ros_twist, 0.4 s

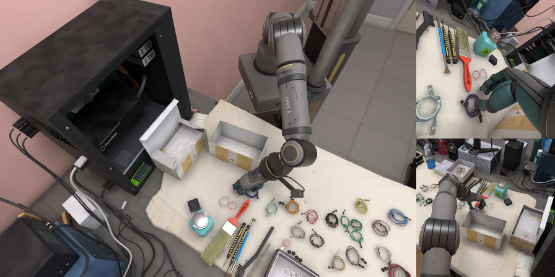R 310 515 27, 0 -1 -100, 100 -7 0, 21, tips 13 23 104, 18 56 105, 3 56 105. Camera 426 715 680, -4 -53 -85, -98 19 -7

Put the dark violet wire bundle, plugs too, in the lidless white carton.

twist: {linear: {x: 0.001, y: 0.000, z: -0.024}, angular: {x: 0.00, y: 0.00, z: 0.00}}
gripper: {position: 0.021}
thumb: {thumb_x: 0.000, thumb_y: 0.000, thumb_z: 0.000}
index: {index_x: 0.000, index_y: 0.000, index_z: 0.000}
middle: {middle_x: 0.000, middle_y: 0.000, middle_z: 0.000}
